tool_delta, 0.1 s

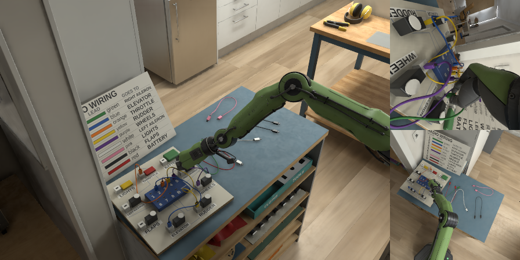R -91 992 940, -43 76 49, -79 -5 -61, 1, tips 14 36 125, 16 59 126, 7 44 65, -10 42 57. Base. Camera 1941, -3 66 75, 100 4 0

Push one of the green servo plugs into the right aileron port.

R500501503501499500499t502509497i501490497m500500500r500500500 B500500500
